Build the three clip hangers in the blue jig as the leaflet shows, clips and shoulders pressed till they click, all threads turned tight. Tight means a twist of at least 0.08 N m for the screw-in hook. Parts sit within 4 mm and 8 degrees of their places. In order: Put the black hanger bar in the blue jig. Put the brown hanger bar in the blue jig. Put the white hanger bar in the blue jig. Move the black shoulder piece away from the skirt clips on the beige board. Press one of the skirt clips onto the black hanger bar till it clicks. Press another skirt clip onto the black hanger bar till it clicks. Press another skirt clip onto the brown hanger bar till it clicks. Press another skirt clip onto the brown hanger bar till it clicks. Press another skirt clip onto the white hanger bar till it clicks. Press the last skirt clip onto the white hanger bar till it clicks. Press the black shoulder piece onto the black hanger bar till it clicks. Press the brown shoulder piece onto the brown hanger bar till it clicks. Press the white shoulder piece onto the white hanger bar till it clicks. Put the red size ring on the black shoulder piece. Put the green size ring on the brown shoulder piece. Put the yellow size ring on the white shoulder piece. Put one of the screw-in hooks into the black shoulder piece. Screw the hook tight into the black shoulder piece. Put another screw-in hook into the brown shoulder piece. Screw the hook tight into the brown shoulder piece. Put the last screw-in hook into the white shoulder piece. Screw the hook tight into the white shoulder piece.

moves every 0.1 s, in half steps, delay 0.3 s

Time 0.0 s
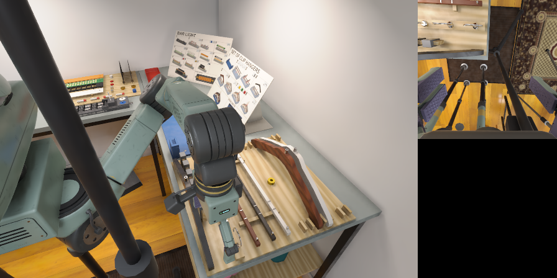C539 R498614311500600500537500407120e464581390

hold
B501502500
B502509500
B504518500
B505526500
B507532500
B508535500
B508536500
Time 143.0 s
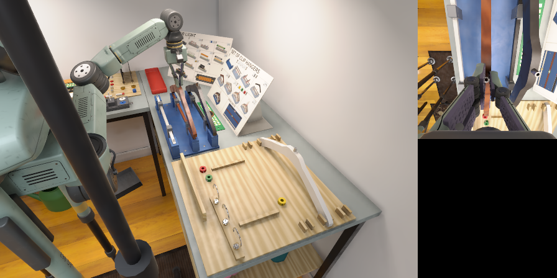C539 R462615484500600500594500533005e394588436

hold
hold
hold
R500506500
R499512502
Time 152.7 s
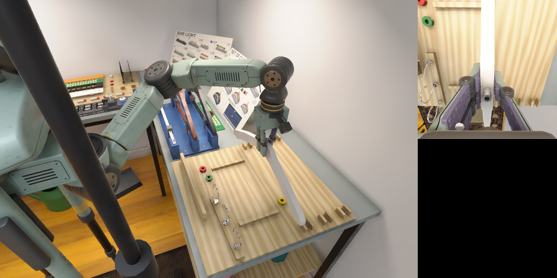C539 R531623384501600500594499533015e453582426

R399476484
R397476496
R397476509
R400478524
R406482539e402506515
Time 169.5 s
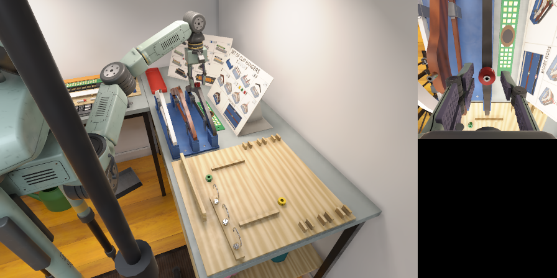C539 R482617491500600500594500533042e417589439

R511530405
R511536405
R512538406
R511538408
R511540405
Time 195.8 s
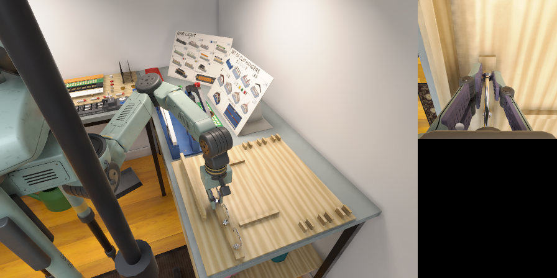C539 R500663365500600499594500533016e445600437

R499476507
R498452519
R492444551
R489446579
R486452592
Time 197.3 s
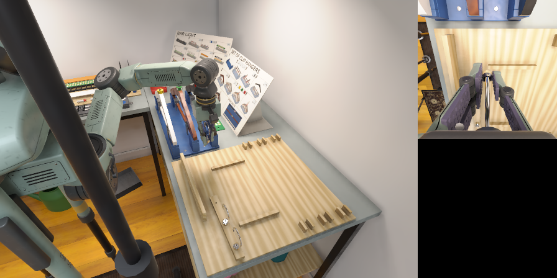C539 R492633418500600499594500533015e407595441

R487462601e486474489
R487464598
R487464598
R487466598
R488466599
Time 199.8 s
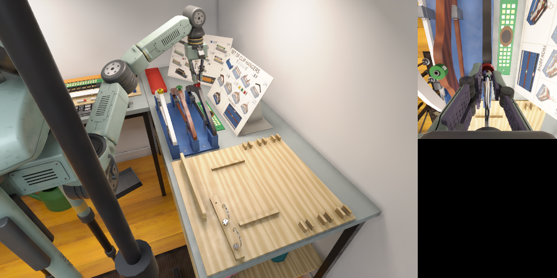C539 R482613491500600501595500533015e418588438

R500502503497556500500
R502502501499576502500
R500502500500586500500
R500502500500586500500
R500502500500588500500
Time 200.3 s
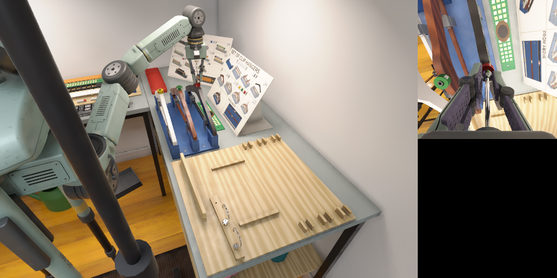C539 R482613491500600500599500485015e419588438

R500502500500584500500
R500502500500550500500
R502502501500516500500
hold
hold
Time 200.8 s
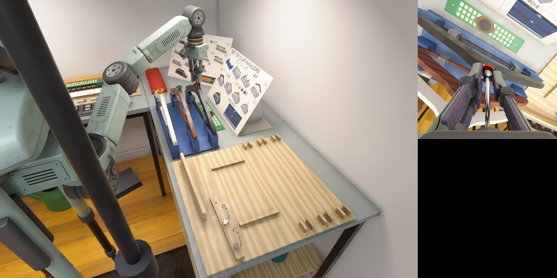C539 R482613491500600500571500430015e419589439

R500502500501500498534
hold
R500502500500500500500
hold
hold
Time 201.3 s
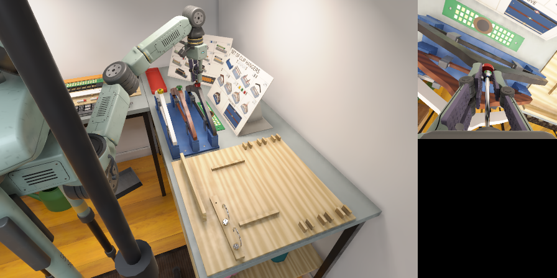C539 R482613491500600500570500429021e419590439

hold
hold
hold
R500500500500492500512
R500498500500458500500
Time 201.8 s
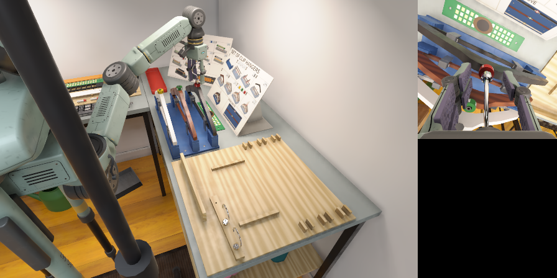C539 R482613491500600500570500429049e419590439

R500498500500420500500
R500500500500406500500
R500500500500402500500
R500500500500402500500
R500500500500400500500
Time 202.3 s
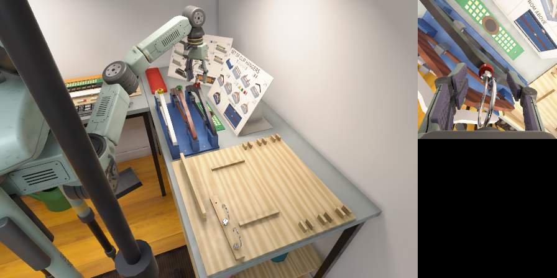C539 R482613491500600500596500471062e419589439

R499500502500402500500
R500500500500400500500
R500500500500400500500
R500500500500402500500
R500500500500402500500
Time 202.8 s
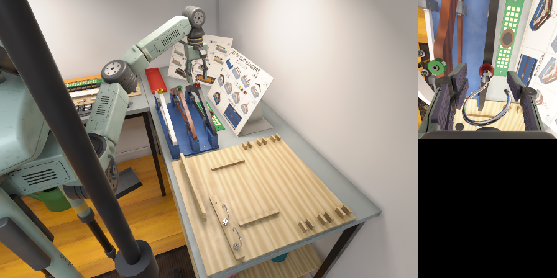C539 R482613491500600500580500561061e418587438

R500500500500400500500
R500500500500398500500
R500500500500402500500
R500500500500402500500
R500500500500400500474
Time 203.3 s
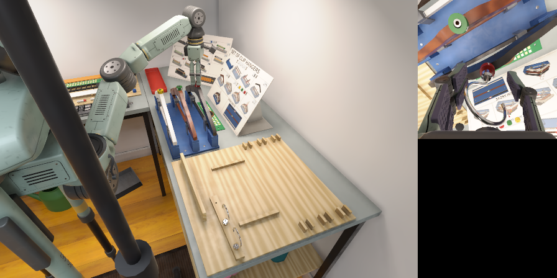C539 R482613491500600500498500600061e418586437

R500498500500402500500
R500498500500406500500
R500500500500444500500
R500502500500480500500
hold
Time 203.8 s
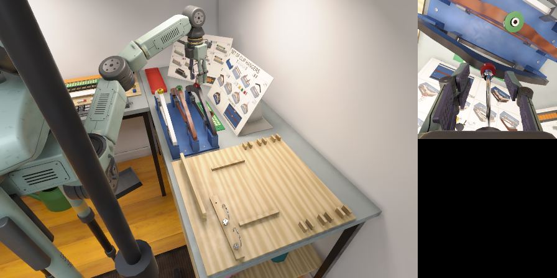C539 R482613491500600500419500558046e418583436

R500500500500500500464
R500500500500502500500
hold
hold
hold
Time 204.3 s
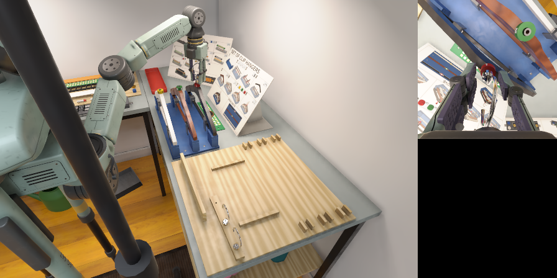C539 R482613491500600500414500551029e418583436

hold
hold
hold
R500500500500506500500
R500500500500542500500
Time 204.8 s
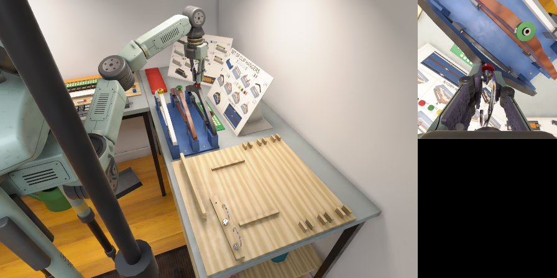C539 R482613491500600500414500551016e418583436

R500500500500580500500
R500500500500596500500
R500500500500598500500
R500500500500602500500
R500500500500600500500
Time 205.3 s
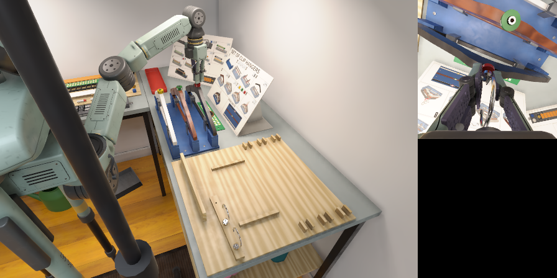C539 R482613491500600500448500585015e418584437

R500500500500598500500
R500500500500600500500
R500500500500600500500
R500500500500600500500
R500500500500598500500
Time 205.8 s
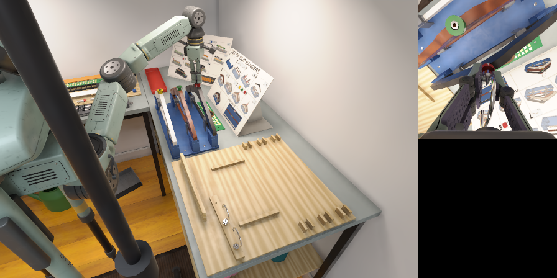C539 R482613491500600500539500592016e418587438

R500500500500600500500
R500500500500598500500
R500500500500598500500
R499500502500598500500
R499500502500598500500
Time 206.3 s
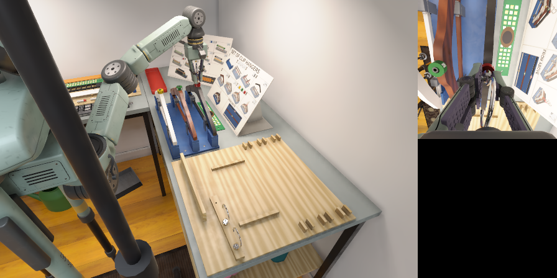C539 R482614491500600500598500522016e419588438

R500500500500600500500
R500500500500592500500
R502500501500558500500
hold
hold
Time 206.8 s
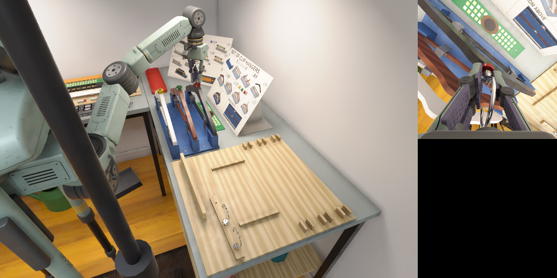C539 R482614491500600499577500436016e419589439

R500500500501500498500
hold
hold
R500500500500500500534
hold
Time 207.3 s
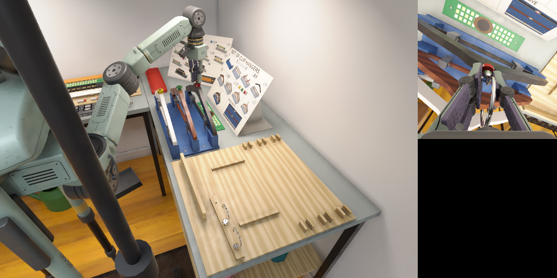C539 R482614491500600500571500429016e419590439

hold
hold
hold
hold
hold
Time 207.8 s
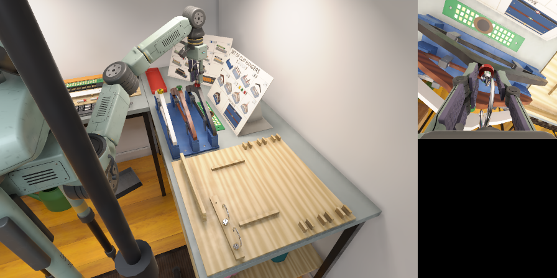C539 R482614491500600500571500429037e419590439

hold
R500500500500494500512
R500500500500456500500
R500500500500416500500
R500498500500398500500
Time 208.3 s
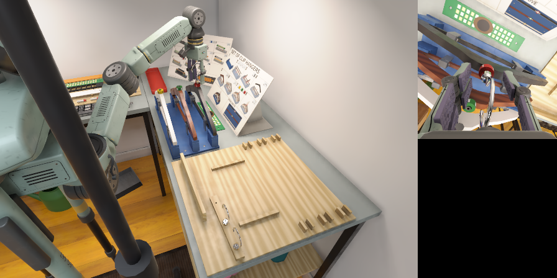C539 R482614491500600500572500430050e419590439

R500498500500396500500
R500500500500398500500
R500502500500396500500
R500500500500396500500
R500500500500398500500
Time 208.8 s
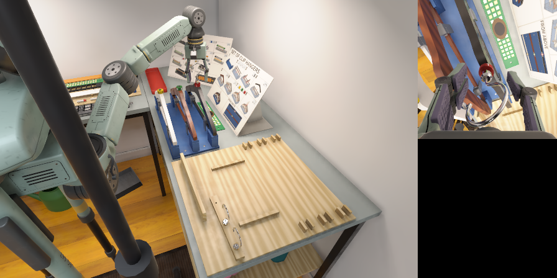C539 R482613491500600500599500512062e419588438

R500500500500398500500
R499500502500396500500
R500498500500396500500
R500500500500398500500
R500500500500398500500
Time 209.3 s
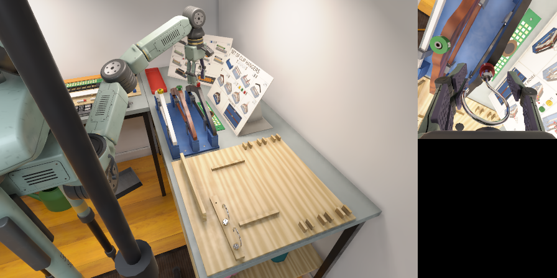C539 R482614491500600500545500590062e418587438

R500500500500396500500
R500500500500396500500
R500500500500396500500
R500500500500396500500
R500500500500396500500
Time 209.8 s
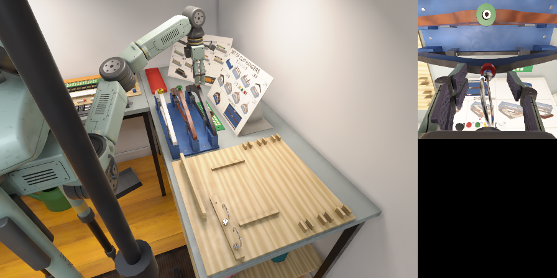C539 R482614491500600500451500587062e418585437

R500500500500396500500
R500500500500396500500
R500500500500396500500
R501500498500398500500
R500500500500396500500
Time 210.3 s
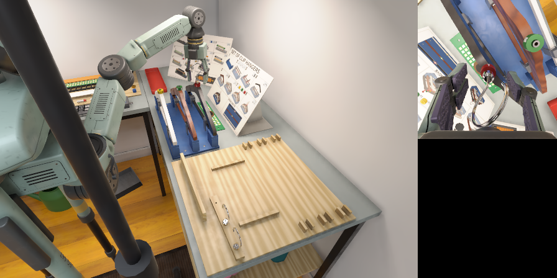C539 R482614491500600500400500507062e418582436

R500500500500398500500
R500498500500398500500
R500500500500396500500e501498498
R500500500500396500500e500506503
R500500500500396500500
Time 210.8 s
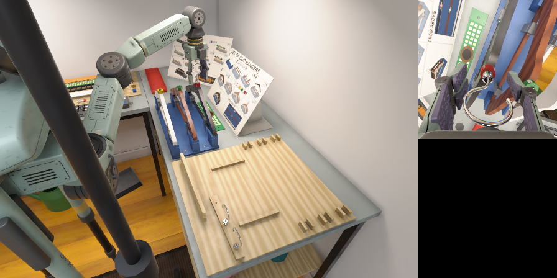C539 R482613491500600500439500421062e418579434

R500500500500396500500
R500500500500404500500e500504503
R500500500500440500500
hold
hold
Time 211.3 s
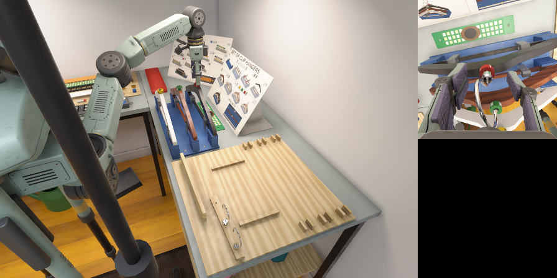C539 R482613491500600500529500404062e418579434

R500500500500500500474
R500500500
hold
hold
hold
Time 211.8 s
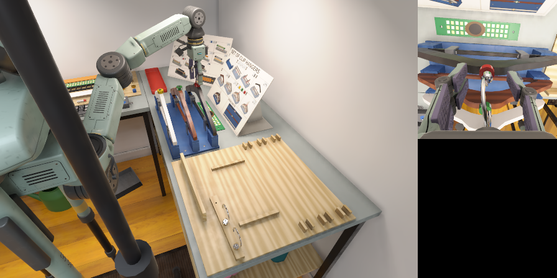C539 R482614491500600500538500408057e418580434

hold
R500500500500500500464
hold
hold
hold
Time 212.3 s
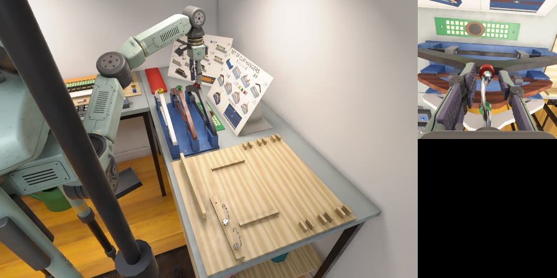C539 R482613491500600500538500408035e418580434

hold
hold
hold
hold
hold
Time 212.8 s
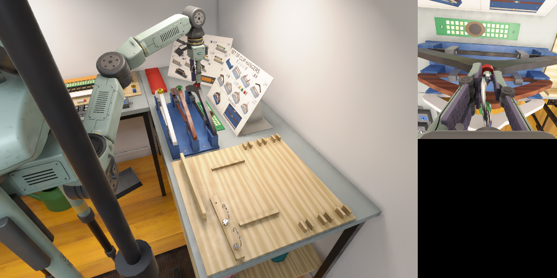C539 R482613491500600500538500408016e418580434

hold
R500500500500508500500
R500500500500544500500
R500500500500582500500
R500500500500600500500
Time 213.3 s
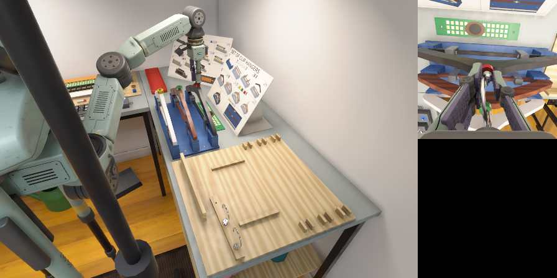C539 R482614491500600500536500407016e418580434

R500500500500602500500
R500500500500604500500
R500500500500604500500
R500500500500604500500
R500500500500602500500
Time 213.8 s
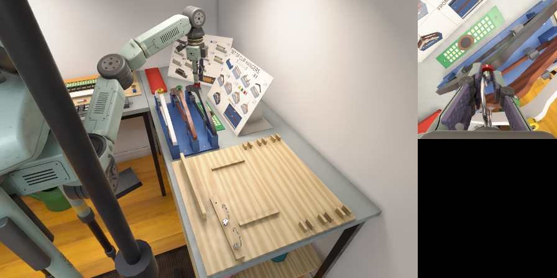C539 R482614491500600500451500413016e418582436

R502500501500604500500
R502500501500604500500
R500500500498602499500
R500500500500602497500
R500500500501602498500
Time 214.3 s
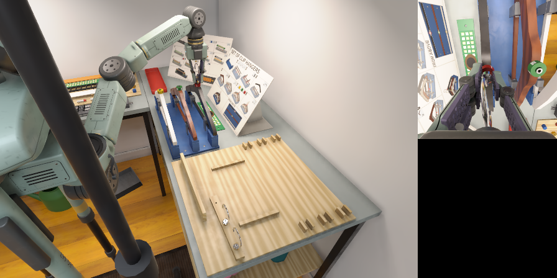C539 R482614491499600500400499494016e418585437

R500500500500606500500
R500500500498604499500
R500500500498602499500
R500500500500604500500
R501500498500606500500
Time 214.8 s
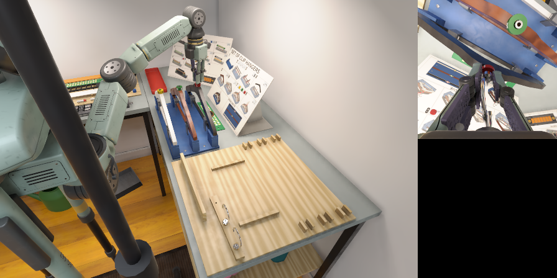C539 R482614491500600500439500579016e418587438

R500500500500604500500
R500500500500602500500
R500500500500602500500
R500500500500602500500
R500500500501604498500
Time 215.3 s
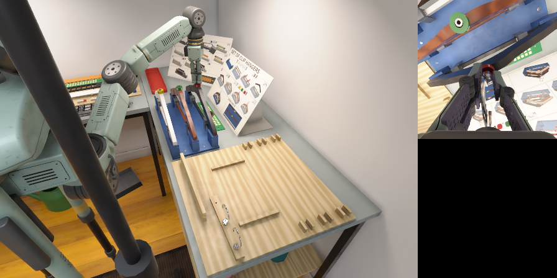C539 R482614491500600500532501595016e419588438

R500500500501606498500
R500500500500606500500
R502500501500604500500
R500500500500602500500
R500500500500600500500
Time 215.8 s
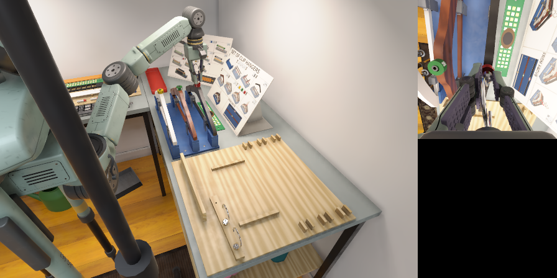C539 R482614491500600500597500525016e419590439

R500500500500602500500
R500500500500596500500
R500500500500560500500
hold
hold
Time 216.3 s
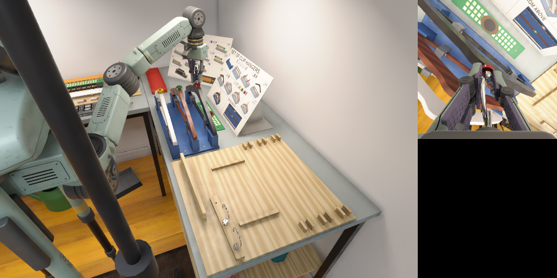C539 R482614491500600500573500431016e419591439

R500500500500500500500
R500500500500500500534
hold
hold
hold
hold
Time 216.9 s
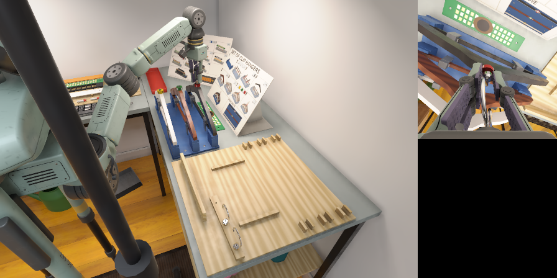C539 R482614491500600500570500429019e419591439

hold
hold
hold
R500500500500494500512
R500500500500458500500
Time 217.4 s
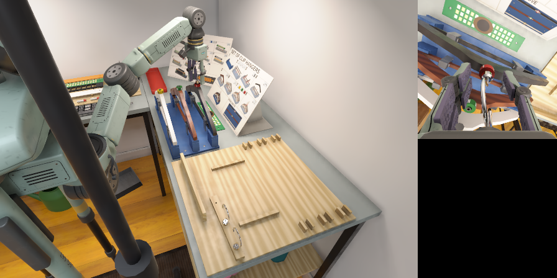C539 R482614491500600500570500429050e419591439

R500500500500418500500
R500500500500402500500e497488495
R500500500500398500500
R499500502500398500500
R500500500500398500500
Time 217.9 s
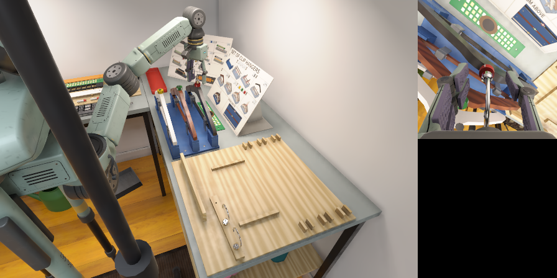C539 R482614491500600500593500463062e419589439

R500500500500398500500
R500500500500400500500
R500500500500398500500
R500500500500398500500
R500500500500398500500
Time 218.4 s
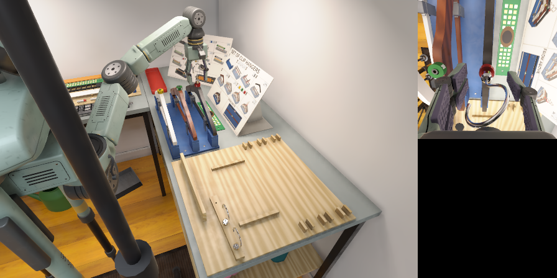C539 R482614491500600500584500554062e419588438

R500500500500398500500
R500500500500398500500
R500500500500400500500
R500500500500398500500
R500500500500400500474
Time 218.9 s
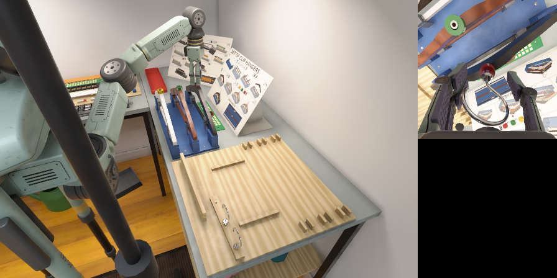C539 R482614491500600500503500600062e418586437

R500498500500400500500
R500498500500406500500
R500500500500440500500
R500500500500480500500
hold
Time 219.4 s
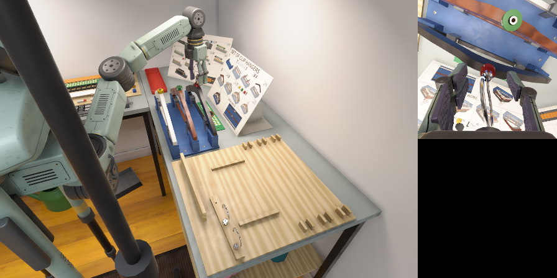C539 R482614491500600500420500560055e418584436

R500500500500500500464
hold
hold
hold
hold
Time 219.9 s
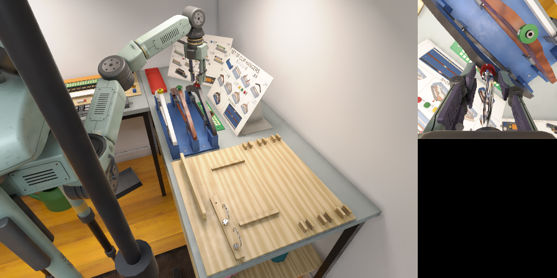C539 R482614491500600500411500545029e418583436

hold
hold
hold
R500500500500508500500
R500500500500544500500
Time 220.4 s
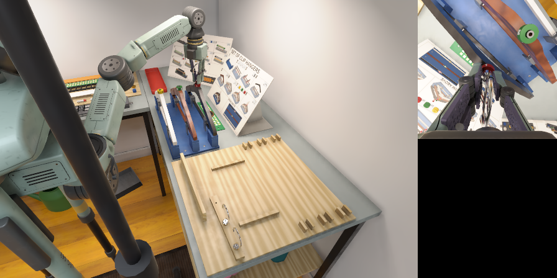C539 R482614491500600500411500545016e418583436

R500500500500580500500
R500500500500598500500
R500500500500600500500
R500500500500600500500
R500500500502600501500
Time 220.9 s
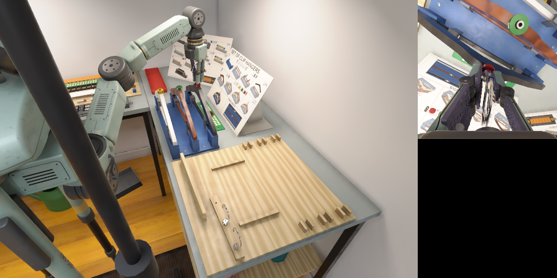C539 R482614491500600500437501577016e418585437

R500500500500600500500
R500500500500600500500
R500500500500604500500
R500500500500602500500
R500500500500602500500
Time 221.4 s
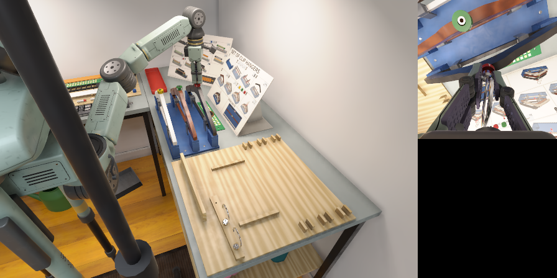C539 R482614491500600499527501596016e418587438

R500500500500602500500
R500500500501602498500
R500500500501600498500
R500500500500600500500
R502500501500600500500
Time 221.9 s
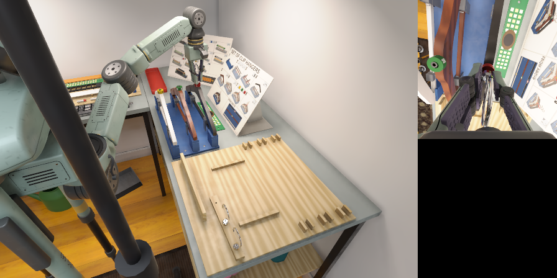C539 R482614491499600500595501532016e419588438

R502500501498602499500
R500500500498594499500
R500500500501558498500
hold
hold
